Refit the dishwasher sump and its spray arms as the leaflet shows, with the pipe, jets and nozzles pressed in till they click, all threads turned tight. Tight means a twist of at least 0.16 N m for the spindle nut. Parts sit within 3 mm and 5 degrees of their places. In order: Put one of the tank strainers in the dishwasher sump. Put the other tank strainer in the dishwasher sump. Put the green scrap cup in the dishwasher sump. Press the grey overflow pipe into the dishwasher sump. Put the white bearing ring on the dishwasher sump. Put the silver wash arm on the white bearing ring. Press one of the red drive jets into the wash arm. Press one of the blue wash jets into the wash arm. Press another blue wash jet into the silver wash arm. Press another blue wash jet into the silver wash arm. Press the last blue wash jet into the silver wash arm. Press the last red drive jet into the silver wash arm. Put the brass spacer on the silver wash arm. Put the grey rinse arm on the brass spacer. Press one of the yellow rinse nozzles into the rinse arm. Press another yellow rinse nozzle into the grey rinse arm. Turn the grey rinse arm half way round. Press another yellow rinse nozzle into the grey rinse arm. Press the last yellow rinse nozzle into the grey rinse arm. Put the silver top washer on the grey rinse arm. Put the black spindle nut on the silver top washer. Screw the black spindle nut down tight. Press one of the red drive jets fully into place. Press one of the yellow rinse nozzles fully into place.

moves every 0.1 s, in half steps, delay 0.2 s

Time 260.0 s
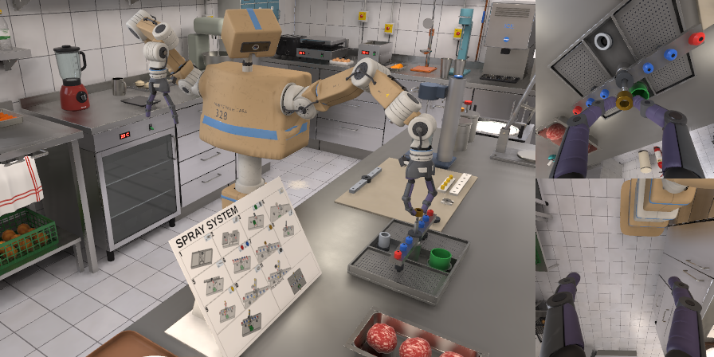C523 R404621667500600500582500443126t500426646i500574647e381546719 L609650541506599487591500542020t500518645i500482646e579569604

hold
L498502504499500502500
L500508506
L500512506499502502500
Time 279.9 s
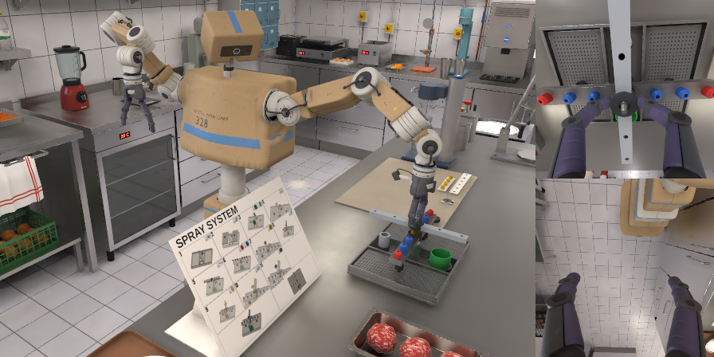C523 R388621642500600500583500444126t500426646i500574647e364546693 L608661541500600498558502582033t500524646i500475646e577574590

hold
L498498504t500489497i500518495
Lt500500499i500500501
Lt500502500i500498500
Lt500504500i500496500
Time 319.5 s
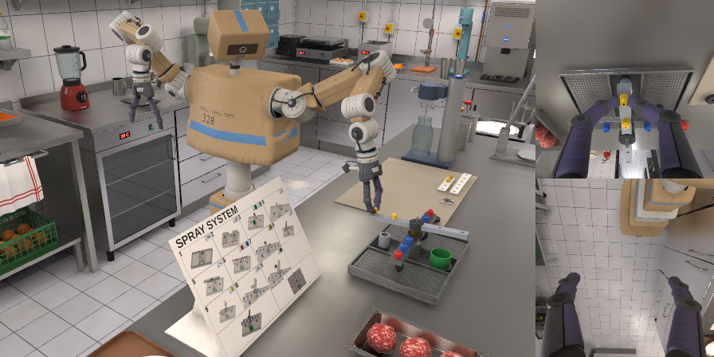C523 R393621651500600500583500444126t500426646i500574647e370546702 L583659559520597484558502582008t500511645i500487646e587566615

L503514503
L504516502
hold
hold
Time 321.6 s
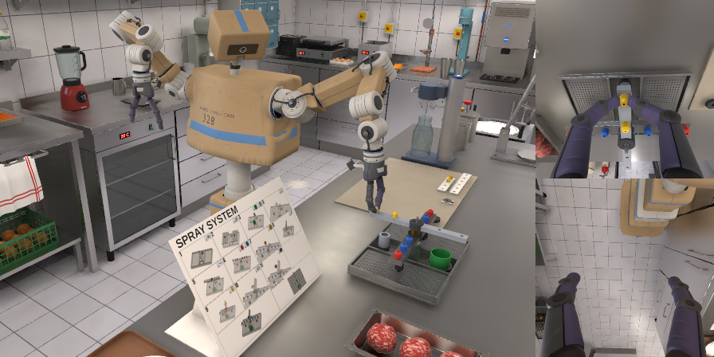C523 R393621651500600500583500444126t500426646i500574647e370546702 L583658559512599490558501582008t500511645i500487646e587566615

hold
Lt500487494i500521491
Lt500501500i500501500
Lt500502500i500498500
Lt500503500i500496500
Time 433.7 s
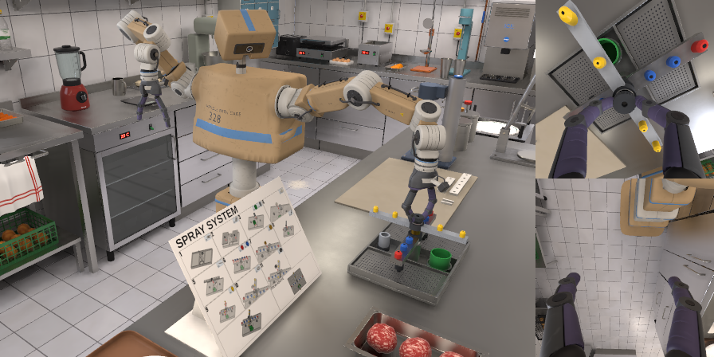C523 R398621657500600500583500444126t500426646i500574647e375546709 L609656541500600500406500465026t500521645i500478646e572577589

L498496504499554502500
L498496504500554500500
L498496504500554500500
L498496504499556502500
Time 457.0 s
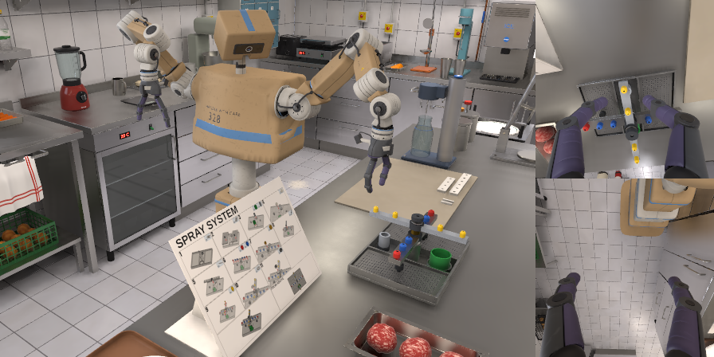C523 R398622657500600500583500444126t500426646i500574647e375546709 L581639561500600500570500571055t500536646i500465646e575550617

L480448526503542499500e492488518
L486462518503530499500e496494509
L493480510502516501500
L498492506
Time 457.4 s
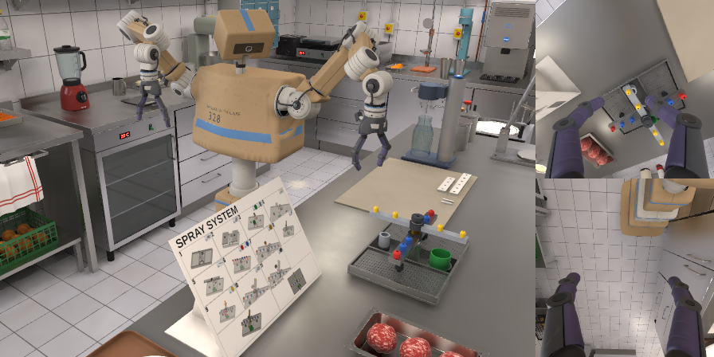C523 R398622657500600500583500444126t500426646i500574647e375546709 L576625568500600499591500541060t500538646i500462646e574546625

L498498504500500500500
hold
hold
L500496504
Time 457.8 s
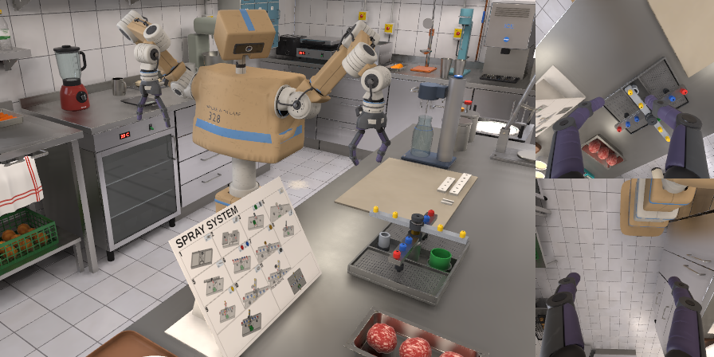C523 R399622657500600500583500444126t500426646i500574647e375546708 L576623568500600500594500534060t500538646i500462646e574545626

hold
hold
hold
hold
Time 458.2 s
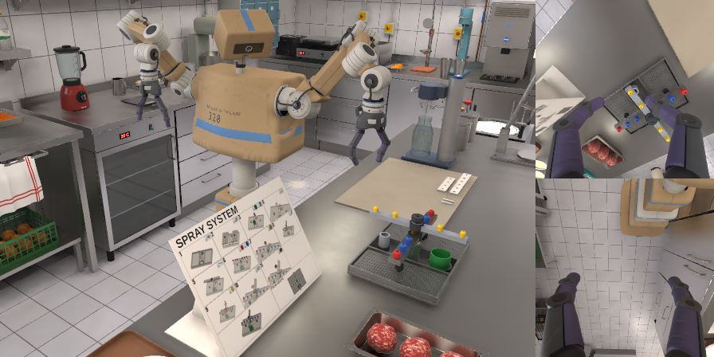C523 R398622657500600500583500444126t500426646i500574647e375546709 L575623568500600500594500534060t500538646i500462646e574545626

hold
hold
hold
hold
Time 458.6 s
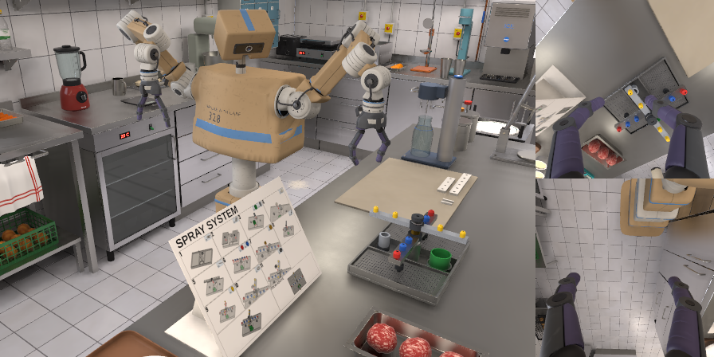C523 R398621657500600500583500444126t500426646i500574647e375546709 L576623568500600500594500534060t500538646i500462646e574545626

done
